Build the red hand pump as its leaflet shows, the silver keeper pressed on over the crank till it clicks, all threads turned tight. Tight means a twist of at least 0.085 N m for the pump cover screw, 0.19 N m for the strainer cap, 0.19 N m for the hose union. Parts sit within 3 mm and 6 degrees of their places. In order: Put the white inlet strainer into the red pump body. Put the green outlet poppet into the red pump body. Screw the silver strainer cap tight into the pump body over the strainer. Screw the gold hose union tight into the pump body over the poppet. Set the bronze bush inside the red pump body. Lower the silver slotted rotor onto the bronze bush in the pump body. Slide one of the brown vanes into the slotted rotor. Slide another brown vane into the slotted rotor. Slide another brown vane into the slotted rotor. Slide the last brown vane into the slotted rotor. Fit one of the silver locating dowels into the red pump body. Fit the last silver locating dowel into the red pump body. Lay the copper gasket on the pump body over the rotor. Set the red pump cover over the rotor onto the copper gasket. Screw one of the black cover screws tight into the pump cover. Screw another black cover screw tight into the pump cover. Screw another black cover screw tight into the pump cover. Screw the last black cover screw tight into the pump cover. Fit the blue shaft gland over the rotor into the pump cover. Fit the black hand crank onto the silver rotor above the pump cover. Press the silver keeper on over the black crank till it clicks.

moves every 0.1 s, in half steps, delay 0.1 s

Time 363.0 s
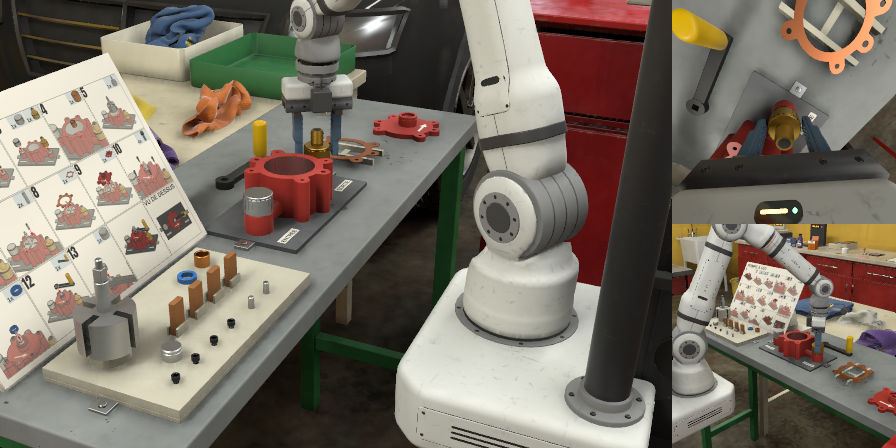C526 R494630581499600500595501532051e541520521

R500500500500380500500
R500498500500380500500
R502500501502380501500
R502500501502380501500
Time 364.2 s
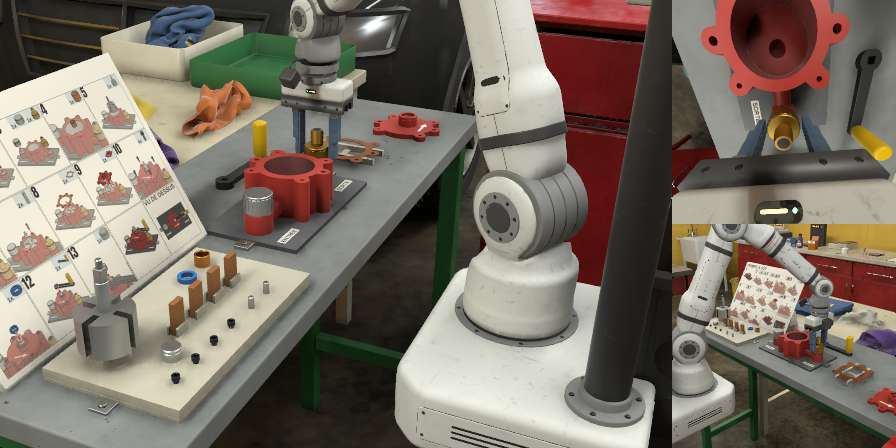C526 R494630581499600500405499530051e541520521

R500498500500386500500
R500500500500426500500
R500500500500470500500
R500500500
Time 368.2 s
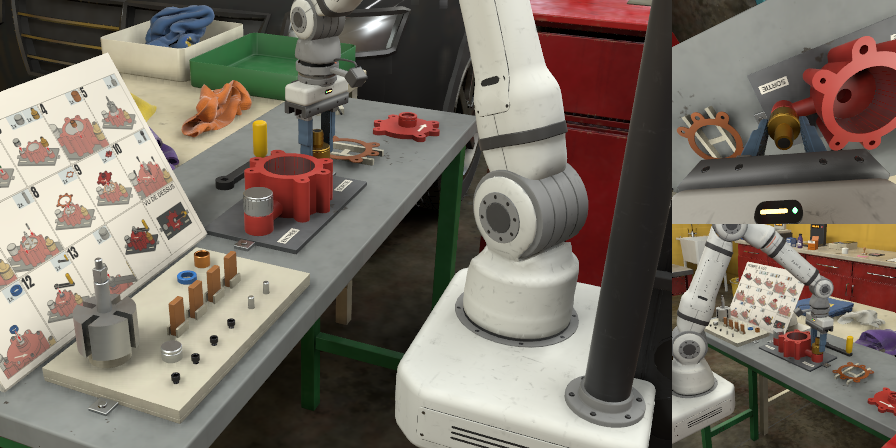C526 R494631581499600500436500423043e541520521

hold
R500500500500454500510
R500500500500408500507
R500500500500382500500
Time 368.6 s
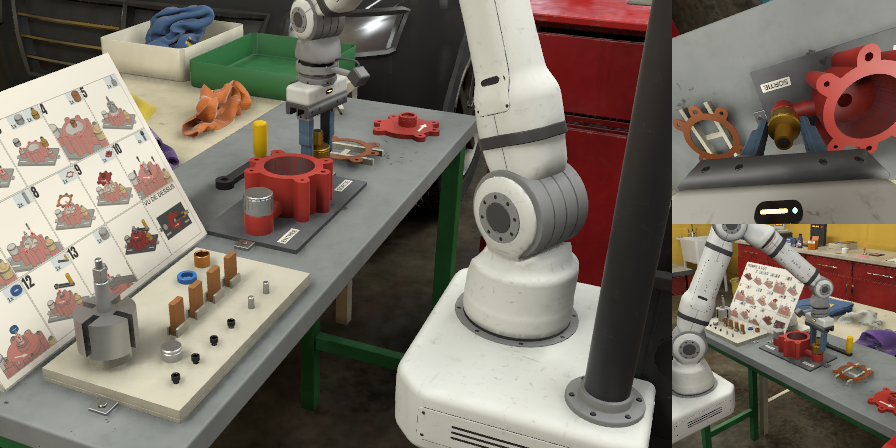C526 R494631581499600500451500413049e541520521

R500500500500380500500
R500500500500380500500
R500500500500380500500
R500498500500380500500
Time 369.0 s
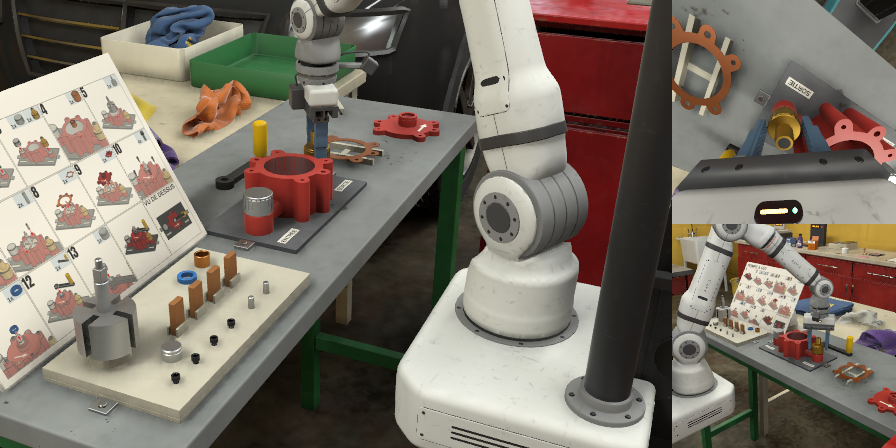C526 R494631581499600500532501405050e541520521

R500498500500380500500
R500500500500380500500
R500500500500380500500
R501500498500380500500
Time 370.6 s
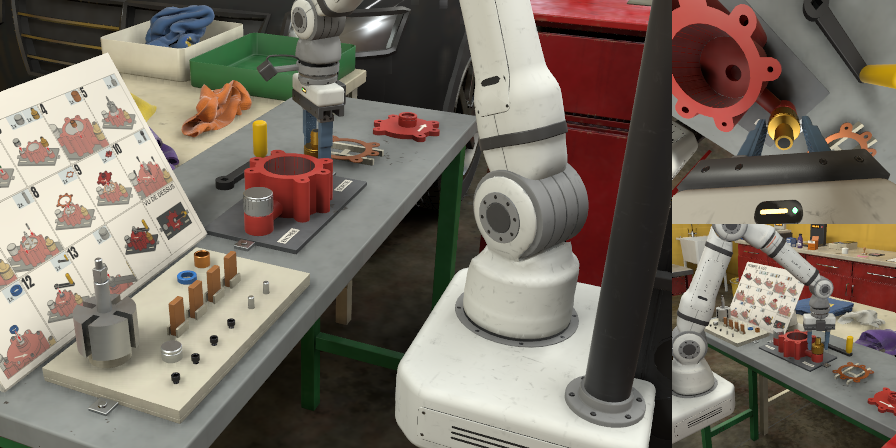C526 R494631581499600500449499586050e541520521

R500500500500380500500
R500500500500380500500
R498500499502380501500
R500498500502380501500
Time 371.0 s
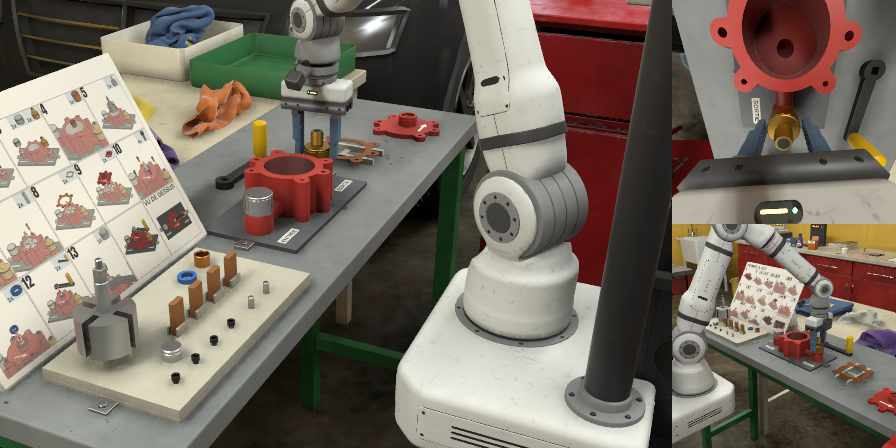C526 R494631581499600500402499520050e541520521

R500498500500388500500
R500498500500426500500
hold
hold
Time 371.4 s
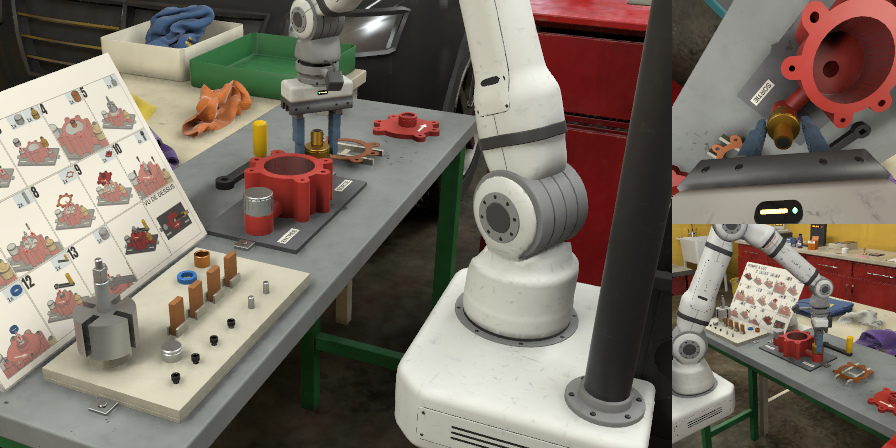C526 R493631581499600501410499457050e541520521

R500500500500500500500
hold
hold
R500500500500502500460
R500500500500510500460
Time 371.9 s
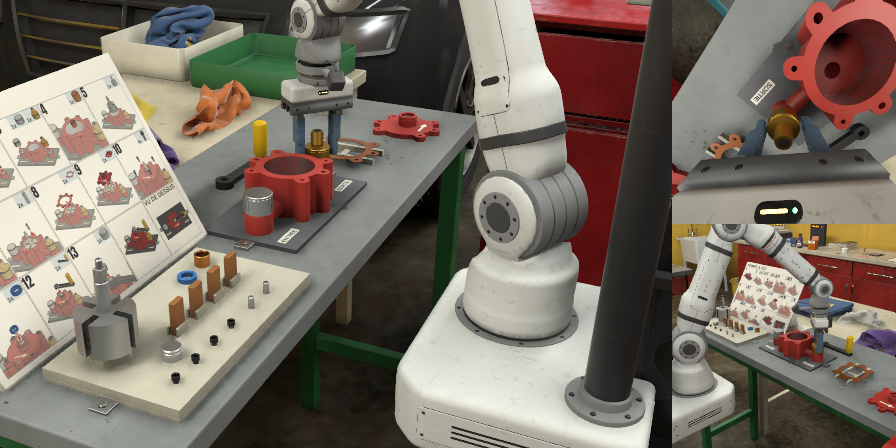C526 R493631581499600501410499457050e541520521

R500500500500548500460
R500500500500588500490
R500500500500612500490
R500500500499620502490
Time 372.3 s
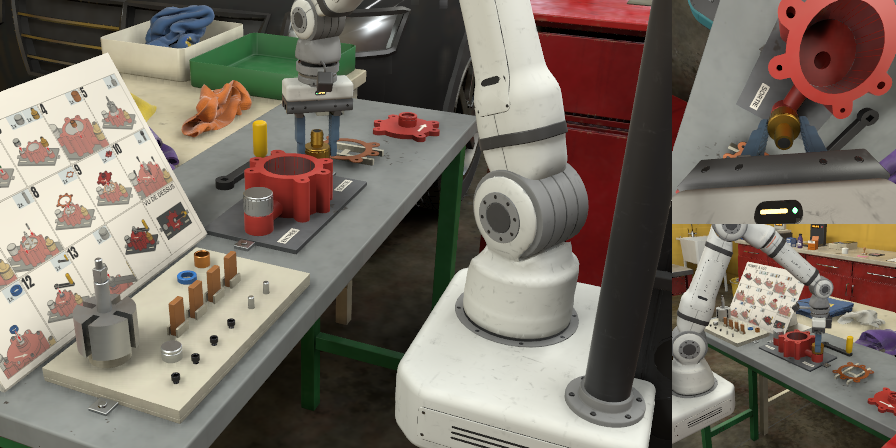C526 R494631581499600501401499486044e541520521

R500500500499620502500
R498500499499620502500
R498500499499620502500
R498500499499620502500
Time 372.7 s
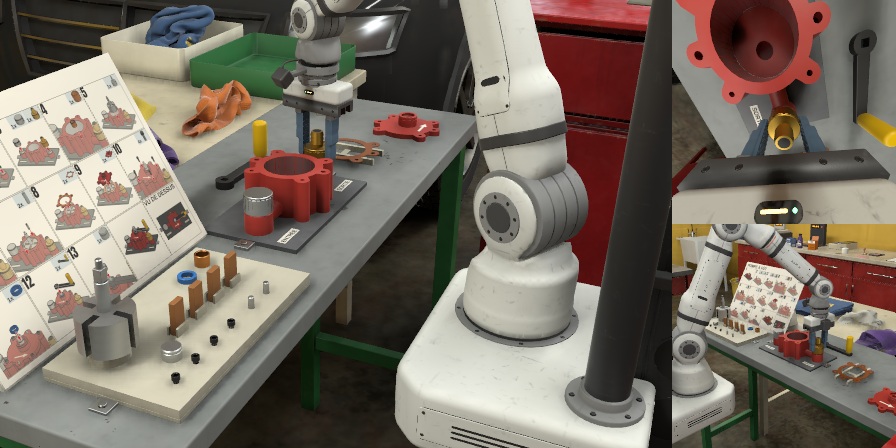C526 R494631581499600501423499564044e541520521

R498500499499620502500
R498500499500620500500
R498500499500622500500
R498500499499622502500
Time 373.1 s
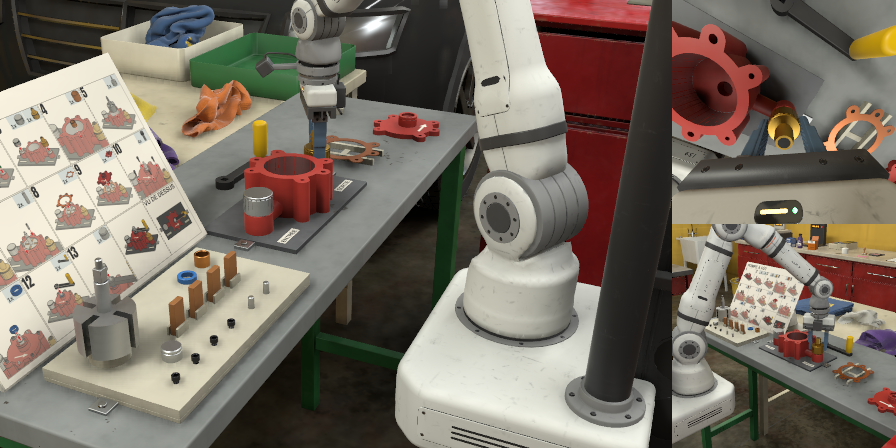C526 R494631581499600501496499600044e541520521

R497500501499620502500
R499500502499620502500
R499500502499620502500
R499500502499620502500
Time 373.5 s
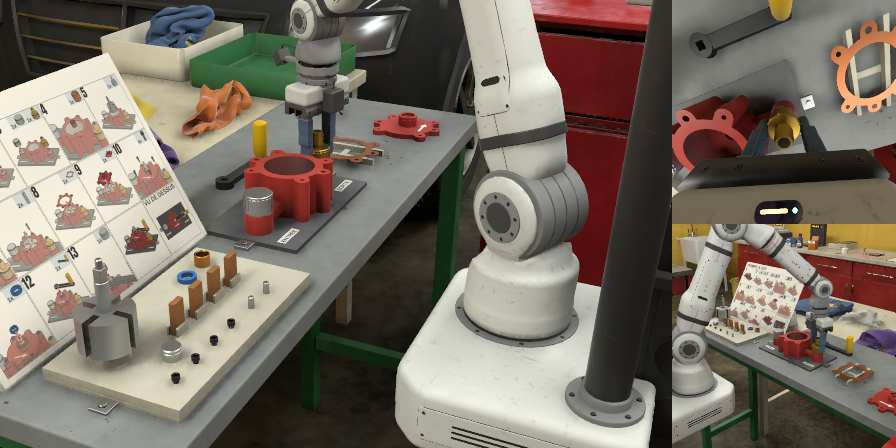C526 R494631581499600501571500570044e541520521

R499500502499620502500
R499500502499620502500
R499500502499620502500
R499500502499620502500
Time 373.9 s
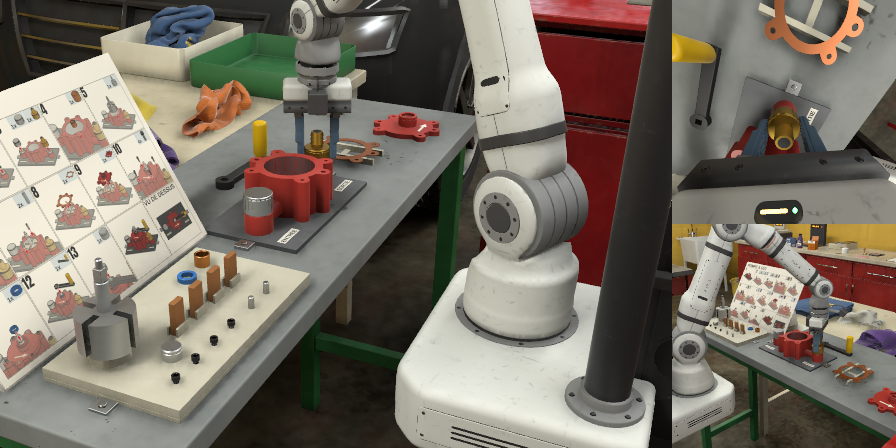C526 R494631581500600500600500494044e540520521

R499500502499622502500
R500500500500622500500
R500500500500620500500
R500500500500620500500
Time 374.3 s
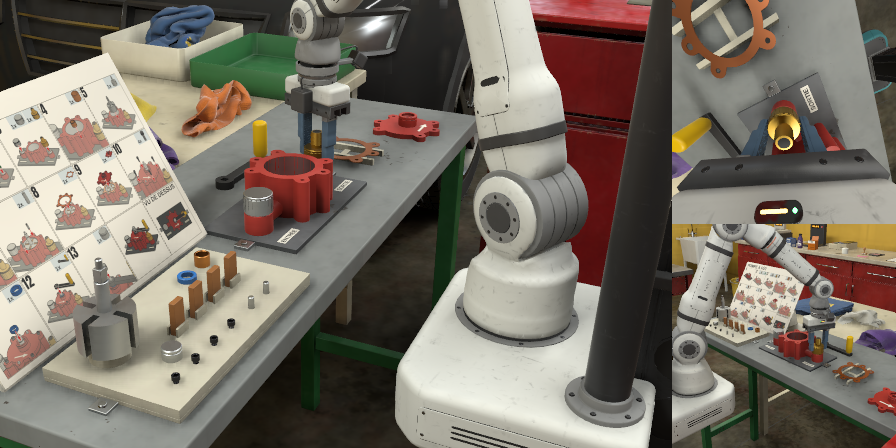C526 R494631581499600500562500421044e540520521

R500500500500620500500
R500500500500620500500
R500500500500620500500
R500500500500612500500
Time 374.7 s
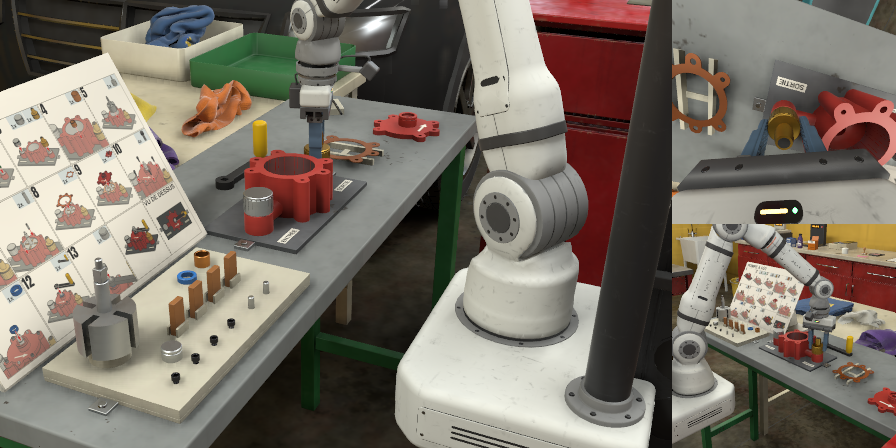C526 R494631581499600500483500401044e540520521

R500500500500574500500
hold
R500500500500506500500
hold
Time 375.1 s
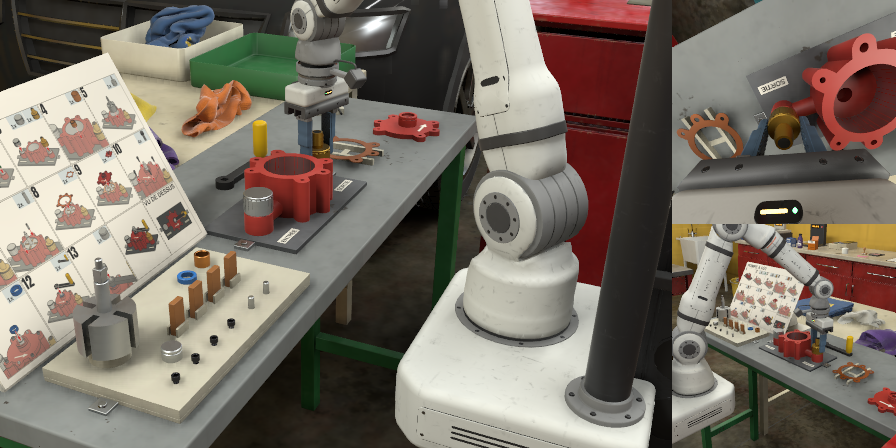C526 R494631581499600500435500424044e541520521

hold
R500500500500456500510
R500500500500412500507
R500500500500388500500
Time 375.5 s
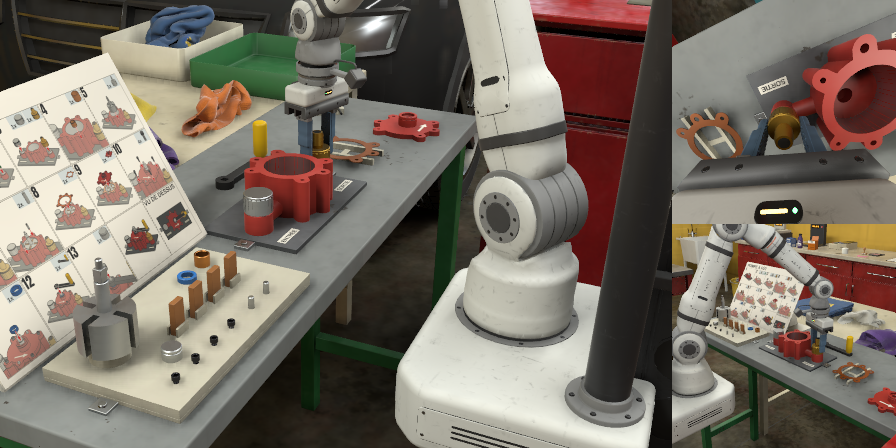C526 R494631581499600500442500418044e540520521

R500500500500388500500
R501498498500388500500
R500498500500388500500
R500500500502388501500
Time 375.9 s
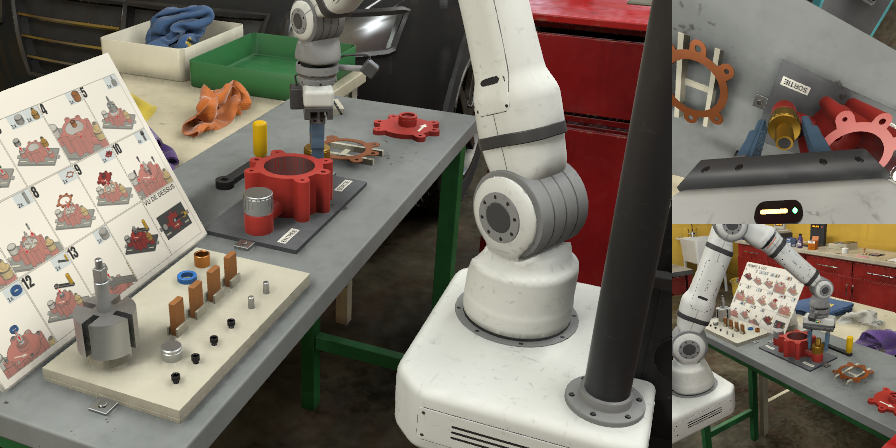C526 R494631581499600500516500401051e540520521

R500500500502388501500
R501500498500386500500
R500498500500386500500
R500500500500388500500
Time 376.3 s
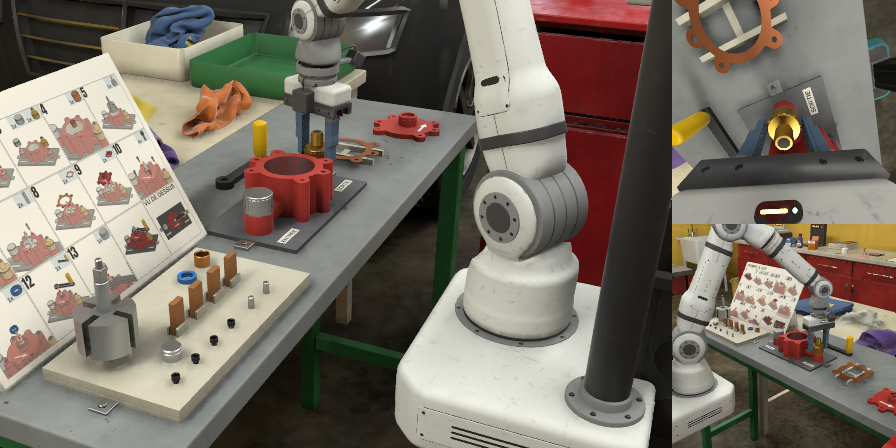C526 R494631581499600501581501442051e541520521

R502500501500388500500
R500500500501388498500
R500500500501388498500
R500500500500388500500
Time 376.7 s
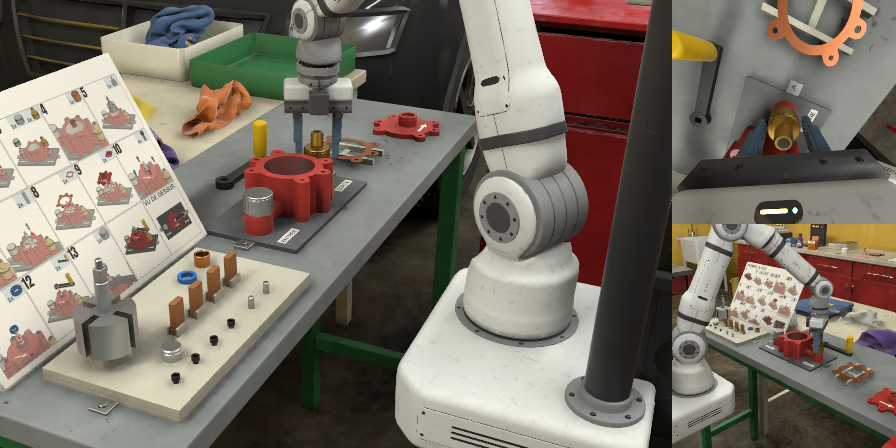C526 R494631581499600500599501517051e541520521

R500500500500386500500
R500500500500386500500
R500500500500388500500
R500500500500388500500
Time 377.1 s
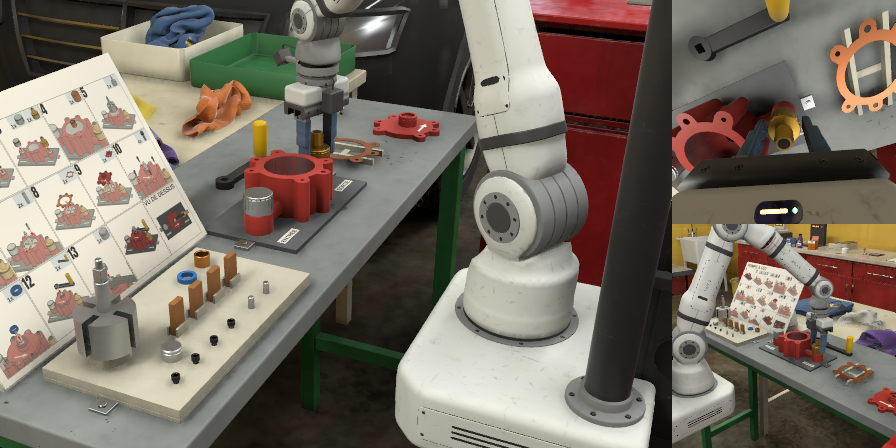C526 R494631581499600500558500582051e540520521

R502500501502394501500
R500500500502430501500
R500498500500472500500
R500498500
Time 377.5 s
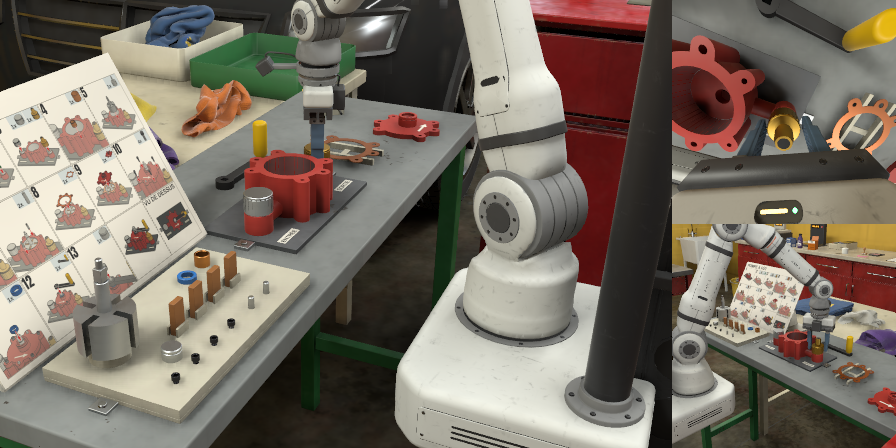C526 R494631581499600501494499600051e541520521

hold
hold
R500500500500502500460
R500500500500508500460
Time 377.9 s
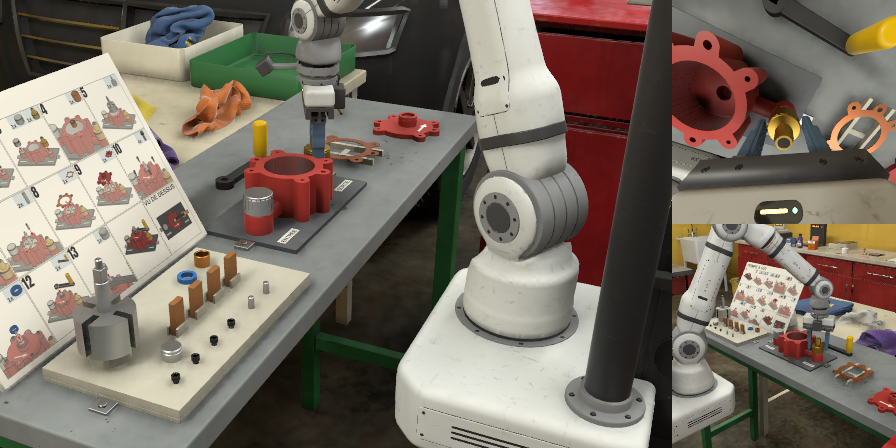C526 R494631581499600500492500600051e541520521

R500500500500544500460
R500500500500582500460
R500500500500606500490
R500500500500610500490
